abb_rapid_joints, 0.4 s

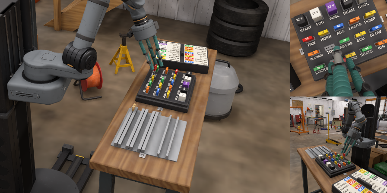R joints 5 -65 19 109 -51 59 55, 511 237 105, 44 -13 -89, 16 -96 22, 34. Torso joints 733. Base. Camera 499 -1274 927, -1 83 -55, 99 8 11
MoveAbsJ [4.8,-64.9,19.3,109.1,-50.9,59.0,54.8], vmax, fine, tool0;
g_MoveTo 34.2;
Set_torso [733.3];
Set_base [0.0,0.0,0.0];

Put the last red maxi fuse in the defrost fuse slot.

MoveAbsJ [5.6,-68.2,22.0,112.2,-56.1,51.8,59.0], vmax, fine, tool0;
g_MoveTo 25.4;
Set_base [0.0,0.1,0.0];
